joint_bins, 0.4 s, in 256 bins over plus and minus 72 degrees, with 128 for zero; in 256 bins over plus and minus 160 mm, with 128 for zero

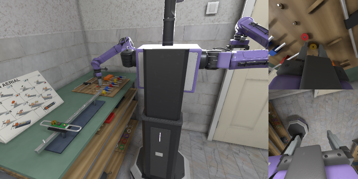R joints 78 104 129 122 -15 -145 80, 322 -442 1066, 0 0 -100, 0 -100 0, 94. L joints 105 15 -66 98 99 -72 44, 274 640 810, 0 0 -100, 74 67 0, 39. Torso joints 702. Base. Camera -732 -41 1315, 85 28 -45, 28 -96 -5

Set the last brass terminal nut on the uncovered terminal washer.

128 128 128 128 128 128 128 255 128 128 128 127 127 127 129 0 128 128 128 128
